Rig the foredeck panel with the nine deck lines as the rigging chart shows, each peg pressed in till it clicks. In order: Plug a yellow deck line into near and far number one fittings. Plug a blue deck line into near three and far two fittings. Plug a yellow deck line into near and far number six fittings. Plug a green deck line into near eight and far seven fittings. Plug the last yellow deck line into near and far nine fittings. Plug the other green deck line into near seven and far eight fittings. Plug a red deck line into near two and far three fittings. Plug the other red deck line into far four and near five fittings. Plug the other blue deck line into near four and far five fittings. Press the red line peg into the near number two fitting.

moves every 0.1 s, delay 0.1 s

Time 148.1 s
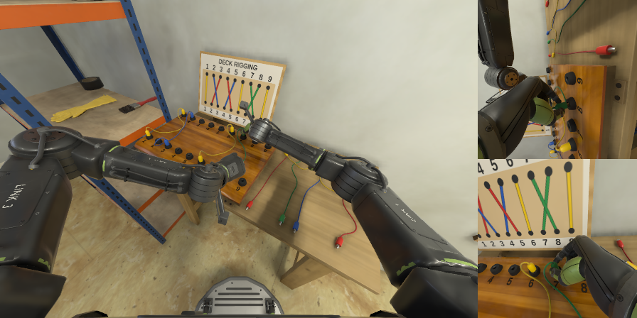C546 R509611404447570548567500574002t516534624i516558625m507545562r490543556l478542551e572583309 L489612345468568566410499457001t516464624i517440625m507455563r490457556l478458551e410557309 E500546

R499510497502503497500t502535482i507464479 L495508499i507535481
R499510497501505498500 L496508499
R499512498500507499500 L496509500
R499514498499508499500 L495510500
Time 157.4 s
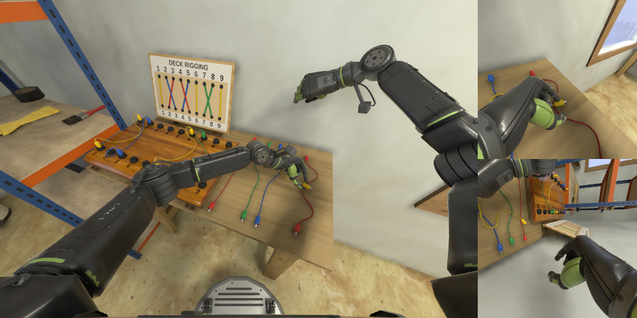C547 R561569393495571570400501492015t515526624i515568626m506543574r490540566l479539560e607555295 L558622338551573455435498424016t515475624i515432625m506457574r490460566l478461559e449587310 E500546

hold
hold
hold
hold
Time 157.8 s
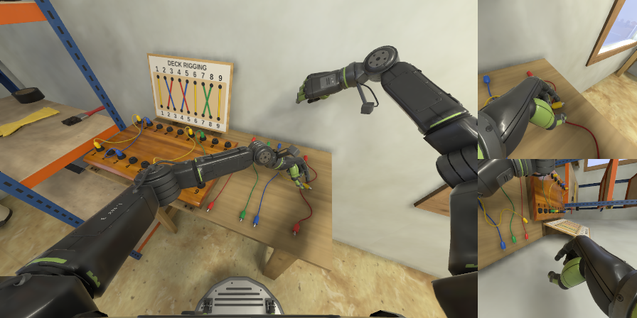C547 R563570393495571570400500492015t515526624i515568626m506543574r490540566l479539560e605556295 L558623338550574455435498424016t515475624i515432625m506457574r490460566l478461559e448586310 E500546

L499499499
L503502501
L506505503501500499500
L507508504e512501499
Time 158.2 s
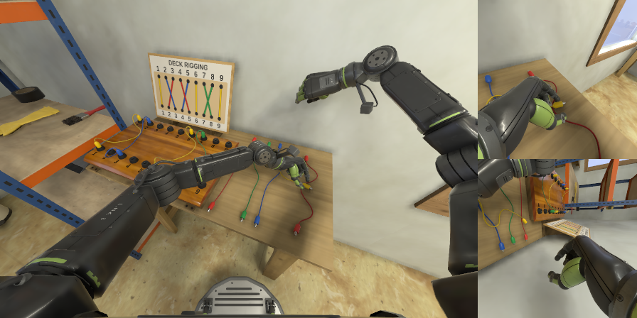C547 R563570393495571570400501492015t515526624i515568626m506543574r490540566l479539560e606555295 L559623338551573455435498424016t515475624i515432625m506457574r490460566l478461559e449587310 E500546

L506511505501500499500e512499499
L504512504e510502497
L501512501e507505497
L499509499e504503498
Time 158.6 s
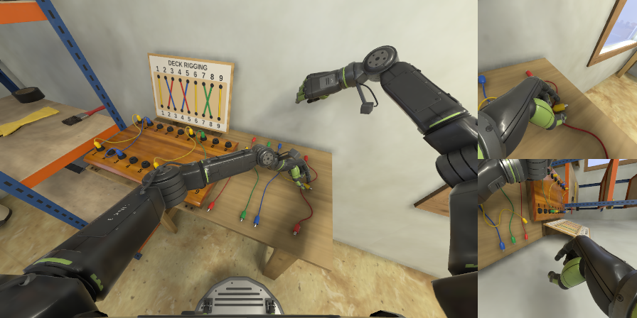C547 R562570393495571570400500492015t515526624i515568626m506543574r490540566l479539560e605555295 L562628341552573456435500424016t515475624i515432625m506457574r490460566l478461559e453587309 E500546

L499505498e502500499
Le502499500
hold
hold
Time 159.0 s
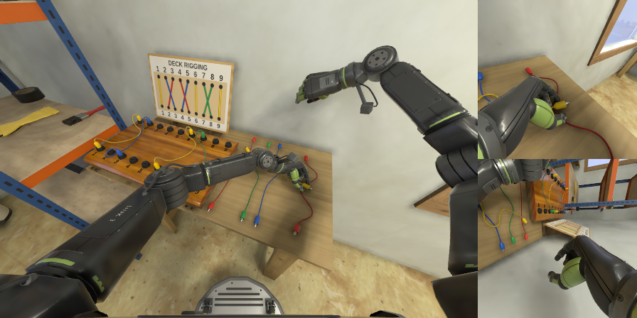C547 R562570393495571570400500492015t515526624i515568626m506543574r490540566l479539560e605555295 L562631341552573456435500424016t516475624i515432625m506457574r490460566l478461559e454588309 E500546

hold
L501499500t499495500i499504500
L502499501500500499500
L501498501t499495500i500504500
Lt500495500i501505500
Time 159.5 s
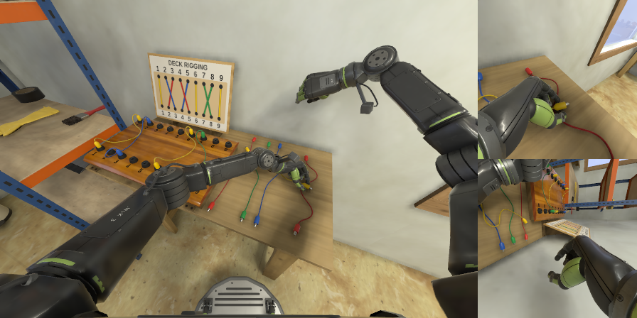C547 R563570393495571570400500492015t515526624i515568626m506543574r490540566l479539560e605555295 L563631341552573455435500424011t516472625i515434625m506457574r490460566l478461559e455588309 E500546

Lt500495500i501505500
Lt499495500i500505500
Lt499497500i500505500
Lt500492497i501508497m500500499r500500499l500500499
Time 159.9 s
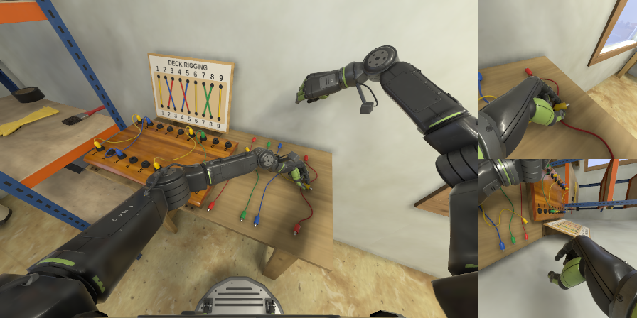C547 R562570393495571570400500492015t515526624i515568626m506543574r490540566l479539560e605555295 L563631341552573455435500424005t516467625i516439626m506457574r490460566l478461559e455588308 E500546

Lt502483494i503516494m500500497r500500497l501500497
L499498498t503475490i504522490
L498493498501500501500m500500497r500500497l501499497
R498500498 L497486498502500502500i504522490m500500497r500500497l501500498
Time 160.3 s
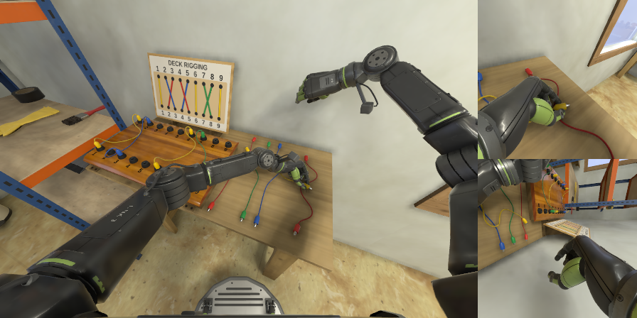C547 R562570393495571570400500492015t515526624i515568626m506543574r490540566l479539560e605555295 L563631341552573455435500424002t515466624i516441625m506456572r490460563l479461557e455588308 E500546

R496501498500499500500 L494477497504501503500m500500497l500500498
R494503498 L491470496506501504500m500500497r500500497l500500498
R491504498500499500500 L488465496508502507500e488467511
R490506498500499500500 L485465495510502510500t505477491m500500497r500499497l500499498e490461511
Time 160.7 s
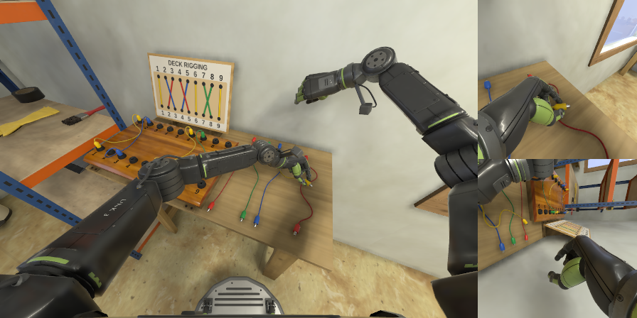C547 R561571393494571570400500491015t515526624i515568626m506543574r490540566l479539560e605556295 L561622341549577460434502425001t514465624i519441625m506456568r490460560l479460554e451581312 E500546

R489507498500498500500 L483468494511502511500e489462508
R488508498 L482472493512502511500t507477491m500500497l500499498
R487508499500499500500 L481475493513503512500m500499497r499499499
R487509499500499500500 L482475493514503513500
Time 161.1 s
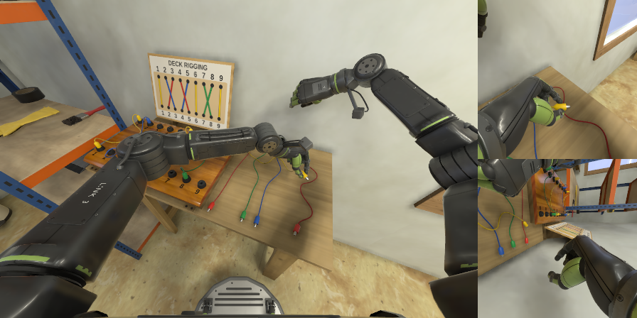C547 R557575393493571570401500489015t515526624i515568626m506543574r490540566l479539560e604558296 L554609339535590472432504427001t514465624i519441625m506456565r490459558l479459552e446565316 E500546

R487509498501498500500 L481476494514503513500
R488508498 L481476493513503513500t507476490r500499499l500499499
R488507498500499500500 L481476493513502512500
R487509498500498500500 L481477493514502512500
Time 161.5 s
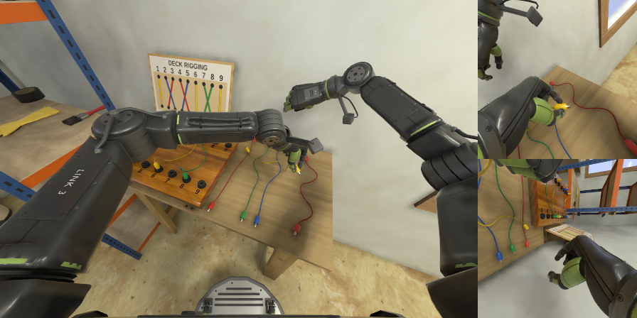C547 R552579393491571570401500487015t515526624i515568626m506543574r490540566l479539560e603560297 L545600338516598491428505431002t514465624i519441625m506455563r490458557l478459551e443551316 E500546

R485511498500498500500 L481479493514503513500e500469495
R482512498500498500500 L481482493513503513500e501470494
R476516497500497500500 L480487491513502513500
R471521496500496500500 L479493490513502513500
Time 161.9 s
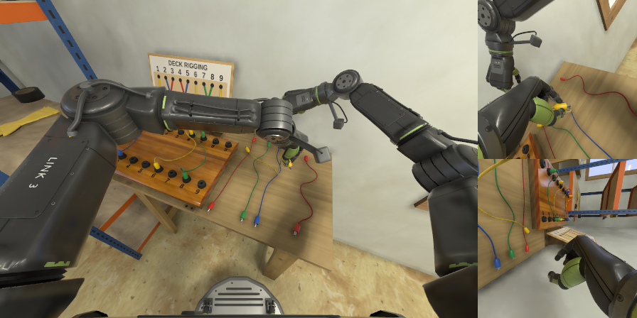C547 R546584393489571570401500485015t515526624i515568626m506543574r490540566l479539560e601563298 L537591336498599512425506434002t516465624i519441625m506455563r490458556l478458551e442537314 E500546

R466525495501495500500 L478499489513503512500t507476490r500499500
R462528495501495501500e485513508 L478502489514503512500
R460530495500495501500 L477505489514502513500
R461530494500495500500 L478505488513502513500
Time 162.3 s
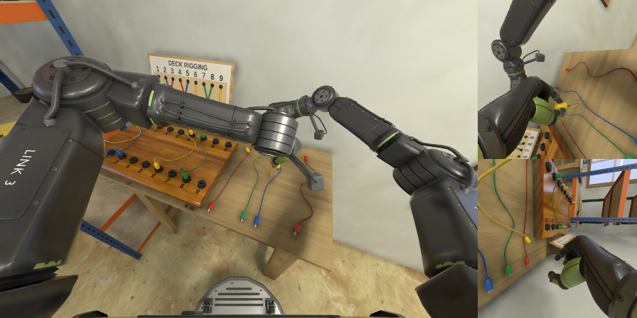C547 R532595392484571569402500478015t515526624i515568626m506543574r490540566l479539560e596568301 L527590333481593532421505438002t518465624i519441625m506455563r490457556l478458551e442530312 E500546

R467533495500495500500 L479506489513502513500
R473534496500495500500 L480506490513502512500
R481534497 L483506492512502511500e512490495
R489531497500498500500 L486505493510502510500t502476490
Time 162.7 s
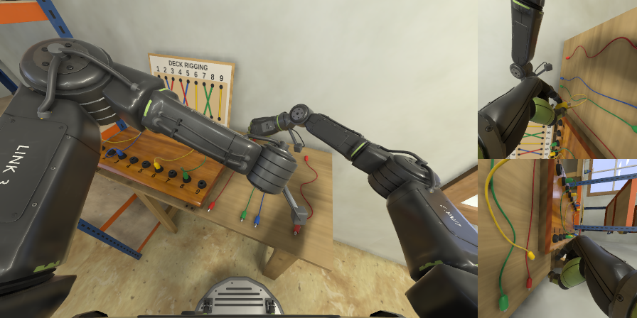C547 R518610391479571567404500471015t515526624i515568626m506543574r490540566l479539560e588576304 L518592329466580550419503442002t520465624i519441625m506455563r490457556l478458551e445525310 E500546

R496524498 L490504495508501507500
R498515498 L494502497505501504500
R499506499e498502500 L497501498
R499501499e499499501 L498500498500500501500
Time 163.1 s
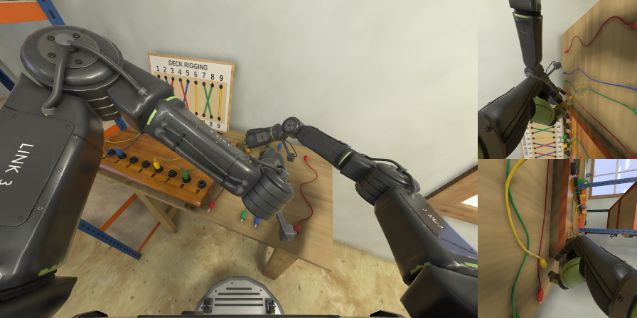C547 R515621391478571567405500469015t515526624i515568626m506543574r490540566l479539560e584582304 L513594328460569560417501444002t520465624i519441625m506455563r490457556l478458551e450523308 E500546

Re499499501
L499498499
hold
hold
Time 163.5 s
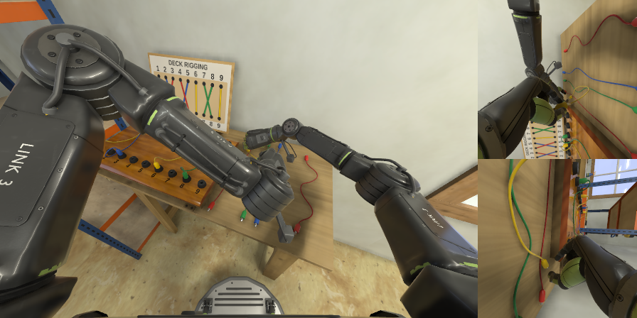C547 R515621391478571567405500469015t515526624i515568626m506543574r490540566l479539560e585581304 L513594328459568560417500444002t520465624i519441625m506455563r490457556l478458551e450522308 E500546

R500498499
L500500499
hold
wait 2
R498504499501499500500
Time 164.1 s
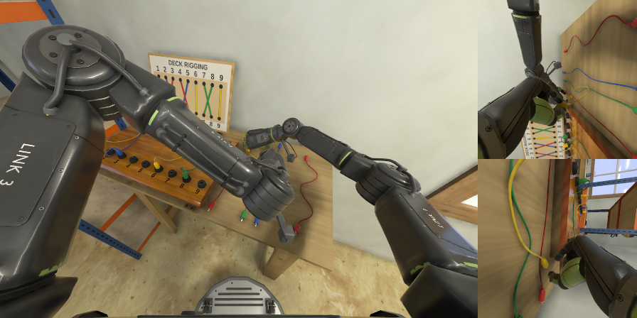C547 R515621391478571567405500469015t515526624i515568626m506543574r490540566l479539560e585581304 L513594328459569560417500444002t520465624i519441625m506455563r490457556l478458551e450522308 E500546

R498510500
R498515500
R498516500500500500500 Lt501476490
R498513499
